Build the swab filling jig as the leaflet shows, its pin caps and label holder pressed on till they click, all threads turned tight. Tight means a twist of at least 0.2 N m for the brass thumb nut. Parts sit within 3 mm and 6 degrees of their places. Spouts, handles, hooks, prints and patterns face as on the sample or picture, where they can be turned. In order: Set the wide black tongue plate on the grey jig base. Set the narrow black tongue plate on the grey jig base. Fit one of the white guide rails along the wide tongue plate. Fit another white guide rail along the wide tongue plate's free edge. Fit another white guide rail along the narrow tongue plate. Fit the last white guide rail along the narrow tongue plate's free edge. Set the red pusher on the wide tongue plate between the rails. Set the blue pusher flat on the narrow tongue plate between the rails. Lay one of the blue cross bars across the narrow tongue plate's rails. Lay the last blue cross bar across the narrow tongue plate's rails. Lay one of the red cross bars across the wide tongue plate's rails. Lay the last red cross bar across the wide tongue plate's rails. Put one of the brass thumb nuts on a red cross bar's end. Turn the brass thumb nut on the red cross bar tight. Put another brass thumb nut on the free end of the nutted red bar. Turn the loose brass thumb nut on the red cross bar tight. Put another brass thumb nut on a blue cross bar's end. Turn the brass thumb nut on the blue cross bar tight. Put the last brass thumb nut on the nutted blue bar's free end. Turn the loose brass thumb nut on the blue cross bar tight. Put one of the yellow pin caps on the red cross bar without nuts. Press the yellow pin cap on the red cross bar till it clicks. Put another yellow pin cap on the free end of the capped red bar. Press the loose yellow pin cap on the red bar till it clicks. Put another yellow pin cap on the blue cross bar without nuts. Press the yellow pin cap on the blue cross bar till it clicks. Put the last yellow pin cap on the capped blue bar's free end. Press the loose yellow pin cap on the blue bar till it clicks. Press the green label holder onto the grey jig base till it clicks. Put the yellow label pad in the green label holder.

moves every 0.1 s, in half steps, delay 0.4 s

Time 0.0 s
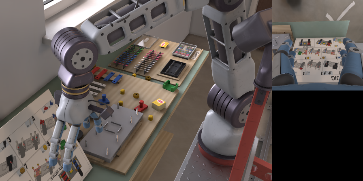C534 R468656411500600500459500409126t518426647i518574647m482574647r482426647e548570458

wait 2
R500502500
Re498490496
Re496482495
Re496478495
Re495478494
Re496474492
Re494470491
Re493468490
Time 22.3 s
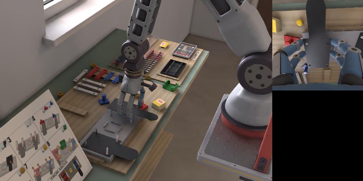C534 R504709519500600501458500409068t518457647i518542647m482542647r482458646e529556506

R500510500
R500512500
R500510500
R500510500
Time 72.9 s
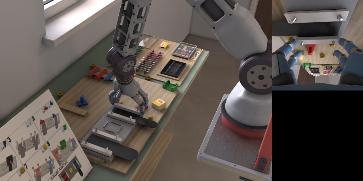C534 R503713533516593534409500542106t518439646i518561646m482554647r482445647e519563501

Rt500507501i500490501m500504500r500496500
Rt500505501i500493501m500503500r500497500
Rt500501500i500498500m500499500r500501500
Rt500500499i500501500
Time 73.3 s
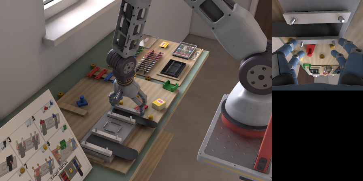C534 R503714533516593534409500541105t518439646i518561646m482546648r482454647e518564502

Rt500499500m500499500r500501500
hold
Rt500499500i500501500m500501500r500499500
Rt500497500i500503500m500504500r500496500
Rt500495500i500506500m500511499r500489499
Rt500493500i500508500m500518499r500483499
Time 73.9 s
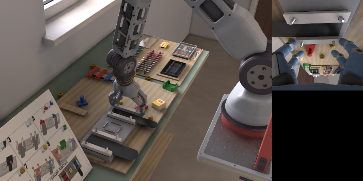C534 R503714533516593534409500541108t518438646i518562646m482547648r482452647e518564502

Rt500494500i500508500m500517499r500483499
Rt500497501i500504501
Rt500501501i500500501
Ri500498501m500502500
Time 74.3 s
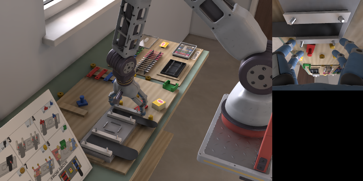C534 R503714533516593534409500541115t518434646i518566646m482552648r482448647e518564502

Ri500497500
Ri500497500
hold
hold
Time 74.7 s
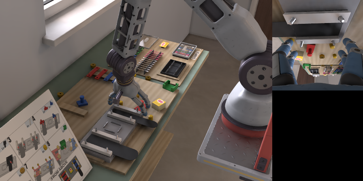C534 R503713533516593534409500541126t518430647i518573647m482568647r482432647e518564502

hold
R503480502501512506500t500502500i500498500m500498500r500503500
R508464503499526512500t500506500i500494500m500494500r500506500
R515460506497550520500t500509500i500491500m500491500r500509500
R521474508495570526500t500510500i500490500m500490500r500510500
R527480510494584528500t500508500i500490500m500490500r500511500
R527486510494588528500t500506500i500489500m500490500r500511500
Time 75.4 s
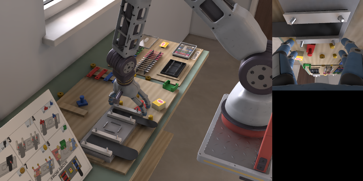C534 R503712533516593533410499544121t518431647i518569647m482569647r482432647e519563501

R529490512494590525500t500505500i500489500m500489500r500511500
R528494513492590524500t500506500i500489500m500489500r500511500
R528498513489590522500t500507500i500489500m500489500r500511500
R527500510488590519500t500508500i500488500m500489500r500512500
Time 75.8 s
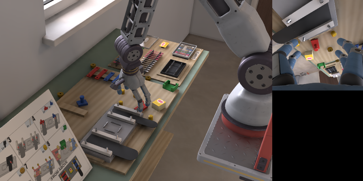C534 R507706534512596524440488579098t518443647i518557647m482557647r482444647e528556505

R524502511488586516500t500508500i500488500m500488500r500512500
R524504511490580513500t500508500i500488500m500488500r500512500
R521510508491564508500t500508500i500488500m500488500r500512500
R516512505492548507500t500509500i500489500m500488500r500506500
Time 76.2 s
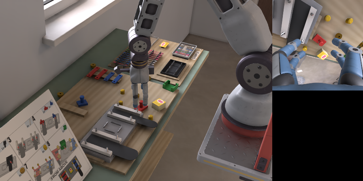C534 R513705536507599512502488599077t518450647i518544647m482544647r482457647e535553511

R508510503495526504500t500510500i500495500m500494500r500505500
Rt500511500i500496500m500495500r500504500
Rt500511500
Rt500503499i500494499m500494499r500505499
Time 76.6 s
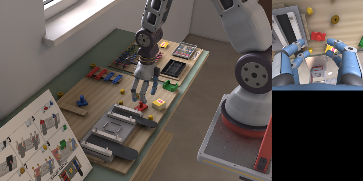C534 R517706538501600502556497583053t518460647i518530647m482530647r482471647e540553517

R500502500t500502500i500499500m500499500r500501500
R501510498t500502500i500499500m500499500r500501500
R501522498500498500500t500503500i500502500m500502500r500499500
R501528498i500501500r500499500
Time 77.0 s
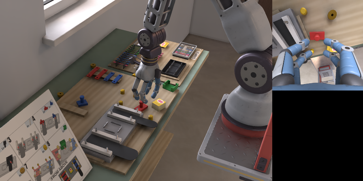C534 R518707538500600500565500576033t518474647i518523647m482523647r482477647e540554519

R500530500500498500500t500502500i500498500m500498500r500501500
R501530498t500505500i500496500m500496500r500504500
R500526500t500504499i500495499m500495499r500505499
R500516500t500501500i500499500m500499500r500501500
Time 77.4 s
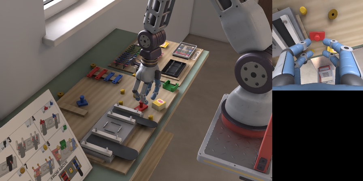C534 R518709538500600500564500577028t518477647i518521647m482521647r482479646e539555520

R500506500t500501500i500499500m500499500r500501500
Rt500505498i500494498m500493498r500506498
Rt500501500i500499500m500499500r500500501
Rt500503501i500497501m500497501r500502501
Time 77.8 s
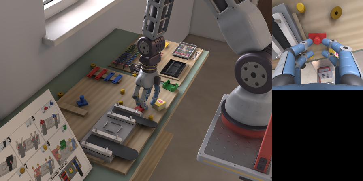C534 R519715538500600500564500577021t518481647i518518646m482518646r482481646e535560523

Rt500498501i500502501m500498501r500502501
Rr500505500
Rt500504498i500494498m500495498r500505498
Rt500511496i500486495m500489495r500511495
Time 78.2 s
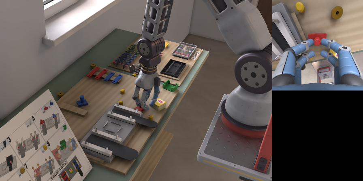C534 R518716538500600500564500577016t518484646i518515646m482514645r482485645e535561524

Rt500513495i500482493m500485493r500514493
Rr500511495
Rt500511496m500492497
hold
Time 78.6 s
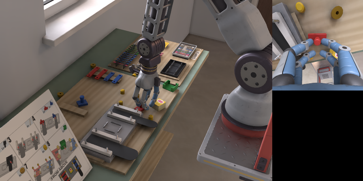C534 R518716538500600500564500577017t518483646i518516646m482512646r482488646e535560524

hold
R500482500
R500462500
R498444496
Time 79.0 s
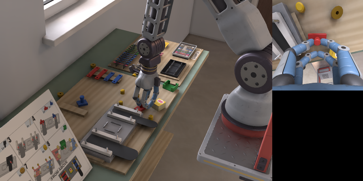C534 R519716538500600500564500577012t518485646i518514646m482505643r482493643e535561524

R492440487500498500500
R479442464500494500500
R466450442500492500500
R453462422500490500500
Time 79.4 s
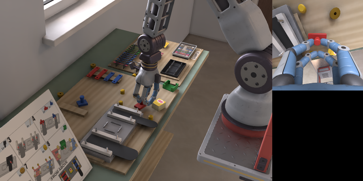C534 R519711538500600500564500577012t518485646i518514646m482505643r482493643e537558522

R448472413500488500500
R444484405498486499500
R444490405498486499500
R442496404500486500500
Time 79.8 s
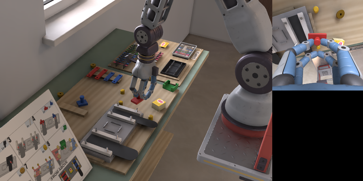C534 R513699529500600500560500580012t518485646i518514646m482505643r482493643e541549511

R444500405499486502500
R442508407499486502500
R444514408497486500500
R448522413499488502500
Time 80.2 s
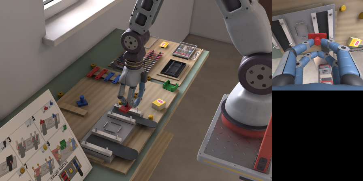C534 R502696510501600500552499585012t518485646i518514646m482505643r482493643e537546497

R455528424499490502500
R468534446500492500500
R478534469
R492522487
